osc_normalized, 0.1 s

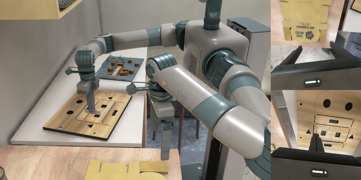R 577 -43 84, 0 0 -100, -45 -89 0, 1. L 355 366 207, 0 0 -100, 0 -100 0, 128. Base. Camera 516 980 761, -12 -86 -50, -99 16 -3

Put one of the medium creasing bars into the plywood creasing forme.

[0.003, 0.012, -0.043, 0.000, -0.001, 0.009, 1.00, 0.000, 0.000, 0.000, 0.000, 0.000, 0.000, -1.00, 0.000, 0.000, 0.000]
